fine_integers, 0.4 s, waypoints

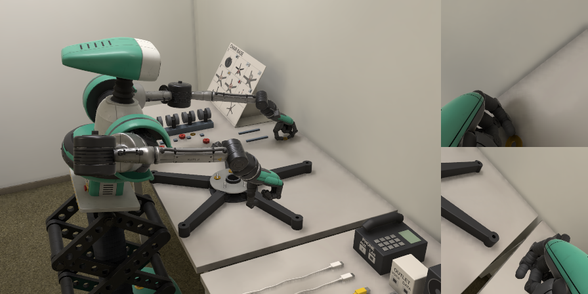R 354 -456 183, 0 0 -100, 96 27 0, 17, tips 16 24 106, 17 69 108, 6 44 75, -10 40 67, -19 34 62. L 772 184 -2, 1 0 -100, -100 0 -1, 9, tips 18 -30 107, 18 -63 108, 7 -45 65, -10 -42 57, -21 -41 52. Base. Camera -152 -1479 954, 31 83 -46, 93 -37 -3
35370,-45612,18305,18985,24992,-50,1729,1629,2375,10606,1726,6853,10759,604,4354,7481,-981,4029,6659,-1943,3379,6218,77201,18378,-220,-22168,22151,-41,891,1754,-2972,10668,1769,-6265,10821,651,-4462,6487,-973,-4156,5746,-2147,-4104,5225,0,0,0

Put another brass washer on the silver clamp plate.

35358,-45625,18316,18985,24991,-50,1716,1688,2426,10653,1733,6866,10769,601,4434,7448,-989,4030,6670,-1893,3381,6225,77249,18423,7091,-22167,22148,-58,0,1750,-3303,10447,1858,-5792,10607,652,-4465,6473,-979,-4168,5709,-2112,-4110,5227,18,19,2
